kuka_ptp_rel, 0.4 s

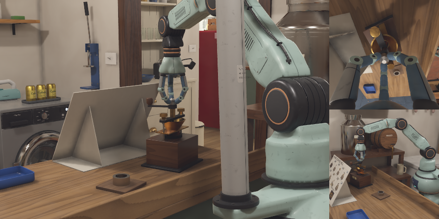R joints 1 37 66 0 72 -161, 611 -16 229, 0 -1 -100, -94 35 -1, 16, tips 0 -16 146, 15 8 146, -14 7 145. Torso joints 312. Base. Camera -760 713 457, 88 -45 -17, -45 -89 -1

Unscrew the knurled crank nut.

PTP_REL {A1 -0.04, A2 0.00, A3 0.00, A4 0.02, A5 0.02, A6 -2.64}
GRIP(1.5)
